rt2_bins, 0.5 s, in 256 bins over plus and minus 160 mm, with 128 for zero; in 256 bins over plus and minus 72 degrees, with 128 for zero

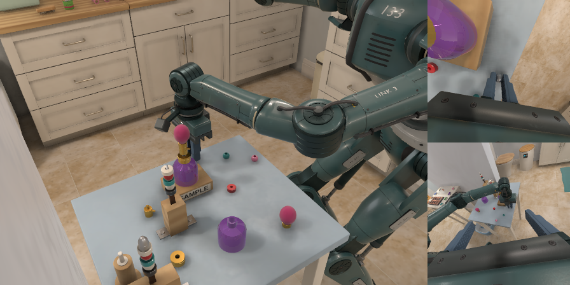R 347 -134 357, 54 64 -55, 71 -69 -12, 110. L 556 45 21, 0 1 -100, 43 -90 -1, 14. Base. Camera 606 738 590, -12 -78 -61, -99 17 -3

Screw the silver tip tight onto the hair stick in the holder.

0 128 128 128 128 128 128 0 144 124 190 128 128 151 233 128 128 128
